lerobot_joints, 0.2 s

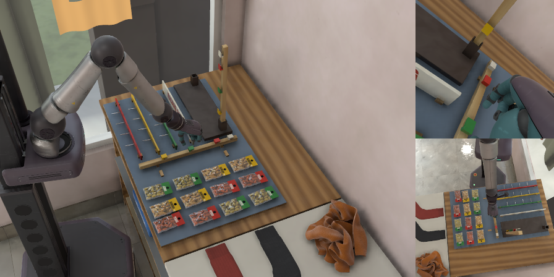R joints 1 42 7 112 -2 -10 -7, 558 79 90, 0 0 -100, 98 21 0, 29, tips 15 17 124, 15 78 126, 6 43 74, -10 40 66, -21 39 60. Torso joints 732. Base. Camera 360 -1272 1501, 14 69 -72, 98 -18 1
{"j1.pos": 0.5, "j2.pos": 41.7, "j3.pos": 7.5, "j4.pos": 111.6, "j5.pos": -1.6, "j6.pos": -9.9, "j7.pos": -6.8, "grip.pos": 30, "thumb_x.pos": 14.9, "thumb_y.pos": 16.6, "thumb_z.pos": 124.2, "index_x.pos": 14.7, "index_y.pos": 77.5, "index_z.pos": 125.7, "middle_x.pos": 6.3, "middle_y.pos": 43.4, "middle_z.pos": 73.8, "ring_x.pos": -10.0, "ring_y.pos": 40.0, "ring_z.pos": 65.6, "little_x.pos": -21.5, "little_y.pos": 39.2, "little_z.pos": 59.6, "t1.pos": 732.0, "forward.pos": 0.0, "left.pos": 0.0, "turn_left.pos": 0.0}

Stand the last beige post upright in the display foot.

{"j1.pos": 0.5, "j2.pos": 44.1, "j3.pos": 7.5, "j4.pos": 111.0, "j5.pos": -2.0, "j6.pos": -11.6, "j7.pos": -7.1, "grip.pos": 22, "thumb_x.pos": 14.9, "thumb_y.pos": 21.6, "thumb_z.pos": 124.2, "index_x.pos": 14.7, "index_y.pos": 71.5, "index_z.pos": 125.7, "middle_x.pos": 6.3, "middle_y.pos": 43.4, "middle_z.pos": 73.7, "ring_x.pos": -10.0, "ring_y.pos": 40.1, "ring_z.pos": 65.7, "little_x.pos": -21.3, "little_y.pos": 39.2, "little_z.pos": 59.7, "t1.pos": 731.9, "forward.pos": -0.1, "left.pos": -0.1, "turn_left.pos": 0.0}
